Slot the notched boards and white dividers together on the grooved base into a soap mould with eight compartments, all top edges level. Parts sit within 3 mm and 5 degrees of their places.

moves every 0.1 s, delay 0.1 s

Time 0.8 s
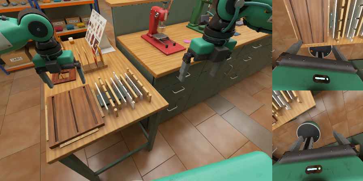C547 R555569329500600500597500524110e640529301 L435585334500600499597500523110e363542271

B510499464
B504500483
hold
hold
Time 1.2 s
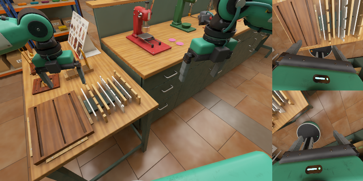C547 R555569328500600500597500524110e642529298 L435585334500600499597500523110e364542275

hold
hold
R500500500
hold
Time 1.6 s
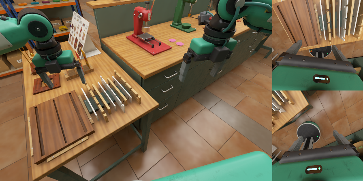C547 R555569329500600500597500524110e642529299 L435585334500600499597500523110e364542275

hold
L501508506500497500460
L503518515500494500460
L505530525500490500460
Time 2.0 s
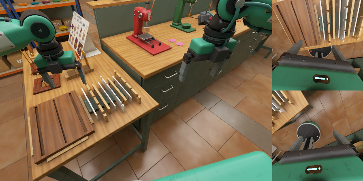C547 R555569329500600500597500524110e642529299 L436589337500600499596500527085e366544277

L506536532501487500460
L506541535501486500460
L507541535501486500479e520518523
L507538533501487500500e520517521
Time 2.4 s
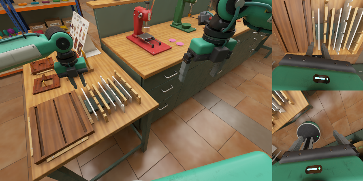C547 R555569329500600500597500524110e642529299 L438603349500600499590500543025e370549284

L506535530501488500500e520515519
L504529522501491500500
L502520514501493500500
L500512506
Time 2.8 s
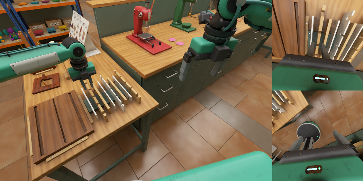C547 R555568328500600500597500524110e642529299 L440616361500600499583500556025e378555291

L500507501
L500504499
L500502499
hold
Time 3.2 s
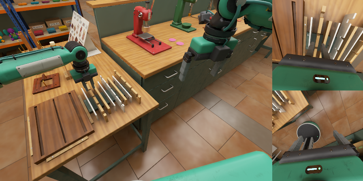C547 R555568328500600500597500524110e642529299 L440619362500600500581500558025e379557292

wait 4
L499499498
L499498497
hold
hold
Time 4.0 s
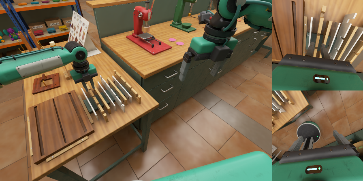C547 R555569328500600500597500524110e642529299 L440619362500600500581500558025e379557292

hold
L499508500
L499516499
L500523499
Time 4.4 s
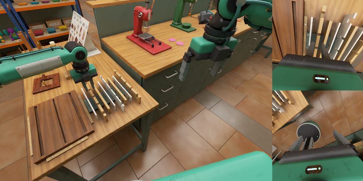C547 R555569328500600500597500524110e642529299 L440620362500600500581500558025e379558292

L500525499
L500524499
L499518499
L499509499e503503502
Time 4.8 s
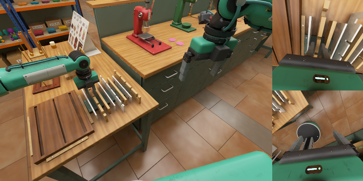C547 R555569328500600500597500524110e642529299 L440631362500600500581500558025e379563292

L499503499
hold
hold
hold
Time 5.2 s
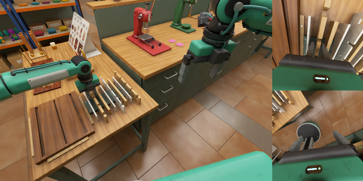C547 R555571328500600500597500524110e642530299 L440636362500600500581500558025e379566293

hold
L500499499500500500475
hold
hold
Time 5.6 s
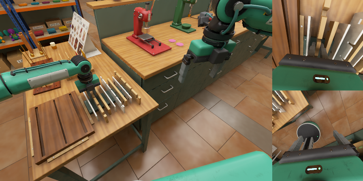C547 R555570328500600500597500524110e642529299 L440635362500600500581500558012e379566293

hold
L499498499
L499489499
L499478498
L499463498
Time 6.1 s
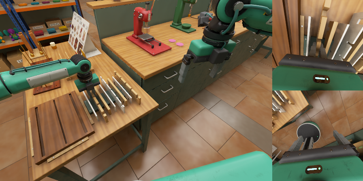C547 R555570328500600500597500524110e642529299 L440633362500600500581500558012e379565292

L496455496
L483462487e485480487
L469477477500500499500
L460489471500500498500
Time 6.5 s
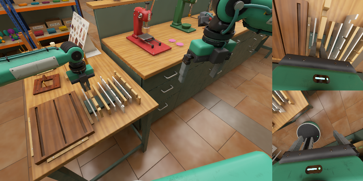C547 R555570328500600500597500524110e642529299 L435617358500600500581500558012e375557290

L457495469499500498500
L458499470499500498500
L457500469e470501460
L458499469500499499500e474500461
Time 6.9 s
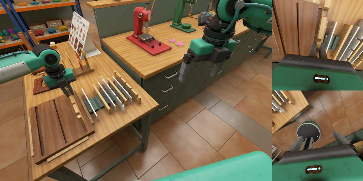C547 R555570328500600500597500524110e642529299 L418616346503600500581497558012e362557274

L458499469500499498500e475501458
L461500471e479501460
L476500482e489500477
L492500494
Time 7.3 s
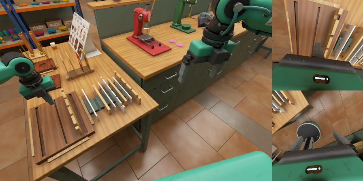C547 R555570329500600500597500524110e643530300 L401616334505600501581495559000e351557254

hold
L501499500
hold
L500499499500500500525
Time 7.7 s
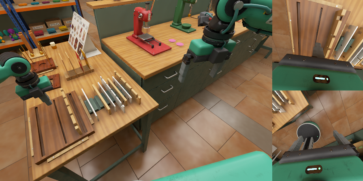C547 R555570329500600500597500524110e642529299 L401616334505600500581496559000e350557254

L505495503
L511490507500500501500
L520490514500500503500
L526494519500500503500
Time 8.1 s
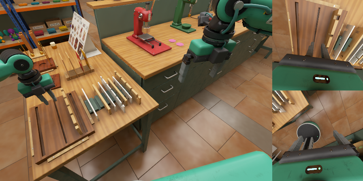C547 R555570329500600500597500524110e642529299 L405613337503600500581497559025e353556259

L526500518500500503500
L519503513
L510505506501500501500
L503505501
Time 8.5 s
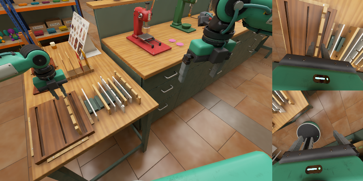C547 R555570329500600500597500524110e642529299 L413614343500600500581500559025e358556268

L500504499
L499502499
hold
L500500499
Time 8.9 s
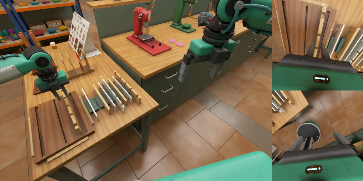C547 R555570329500600500597500524110e642529299 L413616343500600500581500559025e358557268

hold
hold
L500507499
L501515499e502503503
L501523499
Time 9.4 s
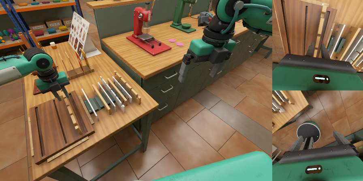C547 R555570329500600500597500524110e642529299 L413618343500600500581500559025e358557268

L501526499
L500524499
L500517499500500500500
L500509499
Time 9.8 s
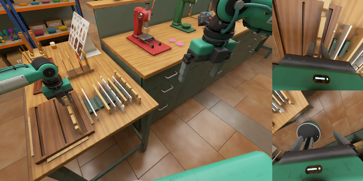C547 R555570329500600500597500524110e642529299 L414628343500600500581500559025e358561269

L500503499
hold
hold
hold
L500500499500500500475
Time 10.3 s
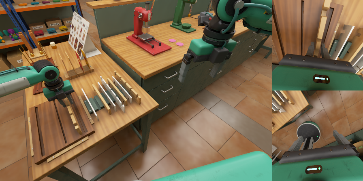C547 R555570329500600500597500524110e642529299 L414630343500600500581500559025e358562269

hold
hold
hold
L498494498
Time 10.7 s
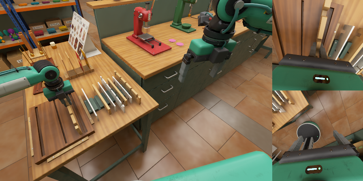C547 R555570329500600500597500524110e642529299 L414630343500600500581500559012e359562269

L494485495
L484480488500500499500
L471483478500500497500
L460490469500500497500e476497457
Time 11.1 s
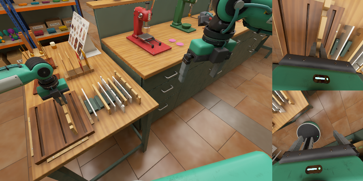C547 R555570328500600500597500524110e642529299 L409624340501600500581499559012e356560266

L455496466499500497500e477498453
L457499468499500497500e482500456
L461500471499500497500e486501459
L467501476
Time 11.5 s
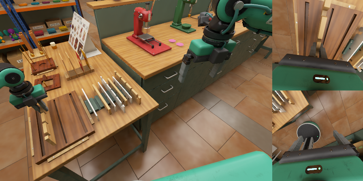C547 R555570329500600500597500524110e643529299 L390624325506600500581495558012e346560242

L477503482500500499500
L486505489
L495505495
L499504498
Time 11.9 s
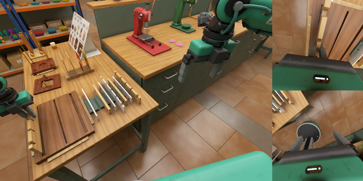C547 R555570329500600500597500524110e643529299 L383626320508600500581494558012e345561235

L501502499
hold
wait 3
L501499500
hold
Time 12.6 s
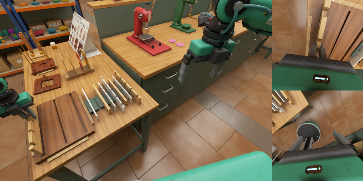C547 R555570329500600500597500524110e643529299 L383627320507600500581494558012e345561235

hold
hold
L501500499500500499500
L501502499
L501504499
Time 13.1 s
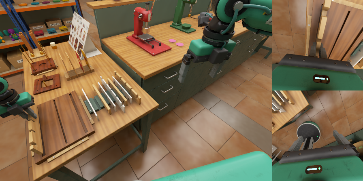C547 R555570329500600500597500524110e642529299 L383627320508600500581494558012e345561235

L501504499
L500503499
L499501499
L498500498499500500500
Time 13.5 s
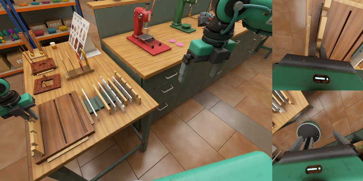C547 R555570329500600500597500524110e642529299 L383629320508600500581493558012e345562235

L497500498
L498501499498500501500
L499501502498500502500
L500501503498500503500
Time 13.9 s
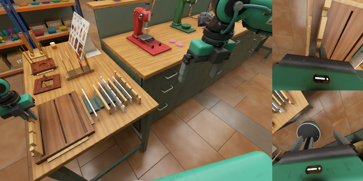C547 R555570329500600500597500524110e642529299 L382630321507600498581496558012e345562236

L501502502
L501502501500500502500
L501502500501500503500
L501502499
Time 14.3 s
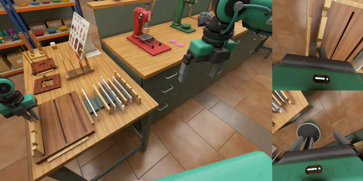C547 R555570329500600500597500524110e642529299 L382631321503600497581499558012e345563238

L501503499501500502500
L501503499502500501500
L501502498
L501501498
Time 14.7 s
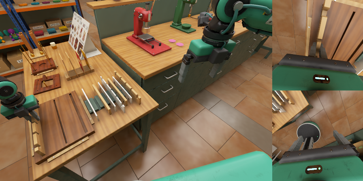C547 R555570329500600500597500524110e642529299 L383633321501600499581500558012e345563238

hold
L501500499499500500500
hold
hold
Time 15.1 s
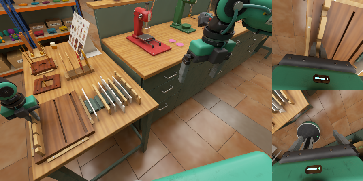C547 R555570329500600500597500524110e642529299 L383633321500600500581500558012e345563237

L500499499500500500500
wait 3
L501499499500500500510
L501500499500500500507
hold
hold
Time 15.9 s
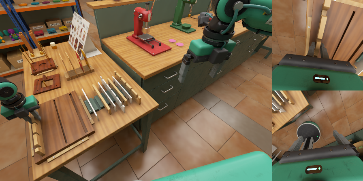C547 R555570329500600500597500524110e642529299 L383633321500600500581500558019e345563237

hold
L501498499
L501494499
L500484499
L502473501
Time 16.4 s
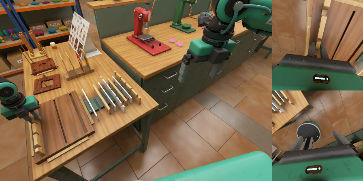C547 R555570329500600500597500524110e642529299 L383632321500600500581500558019e345563237

L512467507
L523469514
L534480523
L541492528e516495544
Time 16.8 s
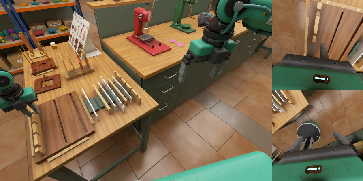C547 R555570329500600500597500524110e643529299 L387621324500600500581500558019e346560241

L544499530e519496547
L545499530
L544499529
L544499529
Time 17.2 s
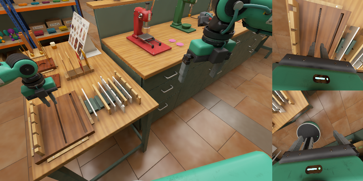C547 R555570329500600500597500524110e642529299 L405619337500600499581500558019e353558260

L544499529
L544499529501500499500e532499542
L544499529e533499539
L544499529e535501537
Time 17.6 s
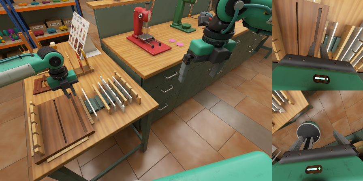C547 R555570329500600500597500524110e642529299 L423619350500600499581500558019e365559278

L544500529e539502537
L543499529e540501534
L543499529e542502532
L543500529e544503530
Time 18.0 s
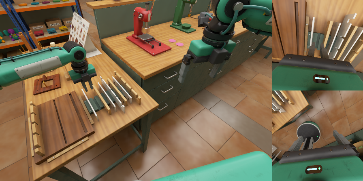C547 R555570328500600500597500524110e642529299 L443619364501600499581500558019e384559296

L542505528e546504528
L537512525
L523525515
L508534506
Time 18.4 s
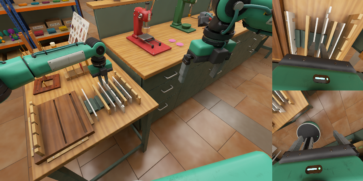C547 R555570328500600500597500524110e642529299 L458621375501600499581500558019e398561305

L500533500
L498523499
L499512498
hold
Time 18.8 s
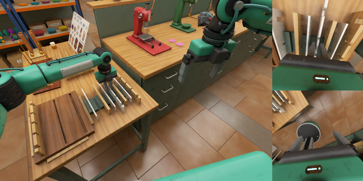C547 R555570328500600500597500524110e642529299 L461634377501600499581500558019e402568306

L499500499
hold
hold
hold
hold
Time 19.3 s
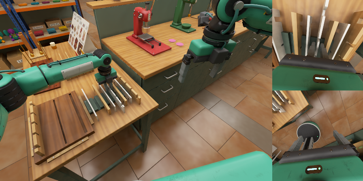C547 R555570328500600500597500524110e642529299 L461635377501600500581499558019e401569306

hold
L499499498
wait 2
L499499499500500500481
hold
